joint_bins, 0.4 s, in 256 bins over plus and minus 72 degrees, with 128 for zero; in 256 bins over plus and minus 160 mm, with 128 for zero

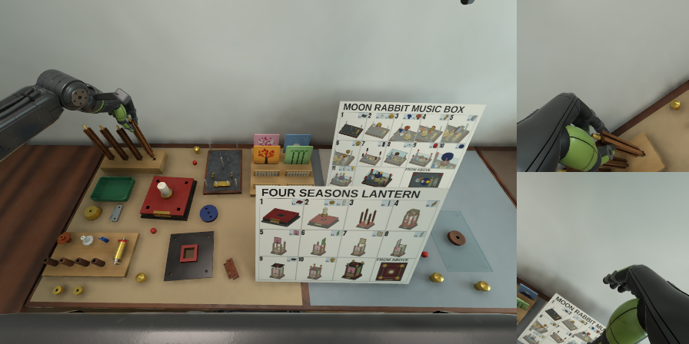R joints 116 49 -74 83 82 -97 32, 530 -289 571, -1 0 -100, 100 0 -1, 96, tips 15 -12 123, 21 106 124, 4 106 125, -13 107 122, -28 104 102. L joints 69 59 -73 80 66 -51 23, 602 383 207, 1 0 -100, -100 3 -1, 3, tips 15 -32 124, 16 -57 126, 6 -44 63, -10 -41 57, -21 -40 52. Torso joints 475. Base. Head 0 55. Camera 96 1 682, 57 0 -82, 0 -100 0

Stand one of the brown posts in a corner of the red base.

128 128 128 128 128 128 128 255 128 128 128 128 128 128 128 128 128 128 128 128 128 128 128 128 140 130 154 122 119 144 0 128 128 128 128 128 128 128 127 127 128 127 128 128 127 127 128 128 128 128 128 128
